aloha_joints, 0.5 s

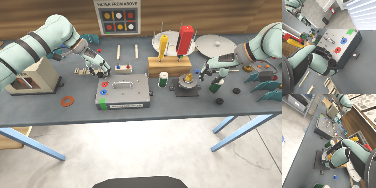R joints 56 86 -45 113 125 -65 -9, 459 -257 983, 0 0 -100, 45 89 0, 13, tips 13 22 104, 13 58 106, 6 37 62. L joints 75 44 -57 63 141 -96 -47, 568 146 920, 1 0 -100, 24 97 0, 39, tips 16 -14 105, 21 -65 105, 4 -66 105. Torso joints 233. Base. Head -3 46. Camera 145 -5 1347, 59 -3 -81, -5 -100 1
[1.313, 0.775, -0.997, 1.102, 2.465, -1.668, -0.819, 0.48, 0.016, -0.014, 0.105, 0.021, -0.065, 0.105, 0.004, -0.066, 0.105, 0.974, 1.499, -0.782, 1.977, 2.189, -1.132, -0.164, 0.16, 0.013, 0.022, 0.104, 0.013, 0.058, 0.106, 0.006, 0.037, 0.062, 0.233, 0.000, 0.000, 0.000, -0.048, 0.801]

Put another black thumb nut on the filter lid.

[1.326, 0.785, -0.996, 1.114, 2.476, -1.679, -0.799, 0.50, 0.013, -0.013, 0.105, 0.020, -0.066, 0.105, 0.005, -0.067, 0.105, 0.974, 1.499, -0.782, 1.977, 2.189, -1.132, -0.164, 0.17, 0.013, 0.022, 0.104, 0.013, 0.057, 0.106, 0.005, 0.037, 0.062, 0.233, 0.000, 0.000, 0.000, -0.047, 0.801]
